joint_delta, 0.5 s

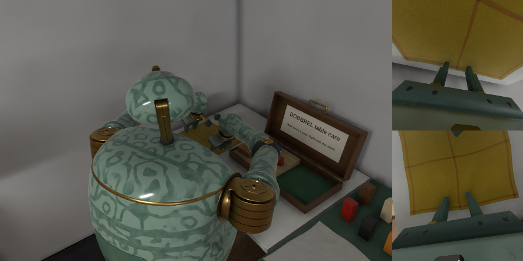R joints 84 -12 -92 46 102 -62 3, 568 170 16, 16 45 -88, 94 -35 0, 40. L joints 88 31 -95 55 90 -95 -51, 649 370 16, 15 42 -90, -94 35 0, 40. Torso joints 300. Base. Camera -437 -487 923, 66 50 -56, 56 -82 -7

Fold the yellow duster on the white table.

R502480503464518470493481 L499499508487516499482481 B500500500
